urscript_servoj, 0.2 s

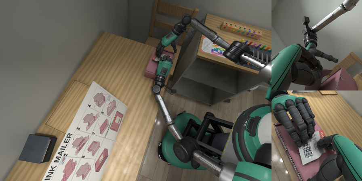R joints 63 36 -32 67 77 -89 -31, 591 -251 891, -26 6 -96, 64 75 -12, 96, tips 15 -12 123, 21 106 124, 4 106 126, -13 106 122, -28 104 102. L joints 42 -1 -37 66 120 -41 -105, 560 -196 908, 32 -83 -45, 0 47 -88, 0, tips 15 -41 123, 21 -52 125, 4 -51 125, -12 -51 121, -28 -50 109. Torso joints 225. Base. Camera 464 317 1570, 20 -32 -93, -82 -58 2
servoj([1.0909, 0.6356, -0.5587, 1.1609, 1.3415, -1.5509, -0.5448]) # right
rq_move(0) # right
set_thumb([0.015, -0.012, 0.123]) # right
set_index([0.021, 0.106, 0.124]) # right
set_middle([0.004, 0.106, 0.126]) # right
set_ring([-0.013, 0.106, 0.122]) # right
set_little([-0.028, 0.104, 0.102]) # right
servoj([0.7331, -0.0200, -0.6514, 1.1458, 2.0909, -0.7095, -1.8274]) # left
rq_move(255) # left
set_thumb([0.015, -0.041, 0.123]) # left
set_index([0.021, -0.052, 0.125]) # left
set_middle([0.004, -0.051, 0.125]) # left
set_ring([-0.012, -0.051, 0.121]) # left
set_little([-0.028, -0.050, 0.109]) # left
set_torso([0.225])
set_base([0.000, 0.000, 0.0000])

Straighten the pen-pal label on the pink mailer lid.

set_index([0.021, 0.106, 0.125]) # right
set_middle([0.004, 0.107, 0.125]) # right
rq_move(254) # left
set_thumb([0.016, -0.050, 0.120]) # left
set_index([0.020, -0.044, 0.121]) # left
set_middle([0.005, -0.047, 0.124]) # left
set_little([-0.027, -0.050, 0.109]) # left
set_base([0.000, 0.000, -0.0001])
